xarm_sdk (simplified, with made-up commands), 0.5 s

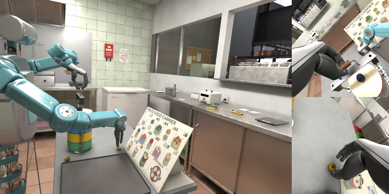R 588 -168 827, 0 0 -100, 50 87 0, 36, tips 16 22 124, 24 73 125, 6 73 125. L 379 -67 1153, 6 -1 -100, -100 0 -6, 10, tips 15 -33 124, 21 -58 125, 4 -58 125. Base. Camera 273 -1104 1279, 45 88 -16, 89 -45 6
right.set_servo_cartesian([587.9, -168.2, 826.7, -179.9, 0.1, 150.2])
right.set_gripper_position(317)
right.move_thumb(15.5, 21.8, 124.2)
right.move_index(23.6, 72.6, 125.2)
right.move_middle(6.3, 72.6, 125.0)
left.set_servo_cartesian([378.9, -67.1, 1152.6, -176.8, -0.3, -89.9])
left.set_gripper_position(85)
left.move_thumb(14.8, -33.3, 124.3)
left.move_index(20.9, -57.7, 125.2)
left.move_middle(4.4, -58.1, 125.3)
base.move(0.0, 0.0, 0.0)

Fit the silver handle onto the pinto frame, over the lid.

right.set_servo_cartesian([588.3, -168.1, 827.1, -179.9, 0.2, 150.1])
right.set_gripper_position(349)
right.move_thumb(15.1, 19.6, 124.6)
right.move_index(23.6, 74.2, 125.0)
right.move_middle(6.9, 74.4, 125.4)
left.set_servo_cartesian([378.1, -67.6, 1143.3, -177.2, 0.7, -89.9])
left.set_gripper_position(0)
left.move_thumb(16.3, -56.2, 115.4)
left.move_index(20.1, -43.4, 119.4)
left.move_middle(4.8, -50.0, 121.8)
base.move(-0.2, -0.1, 0.0)
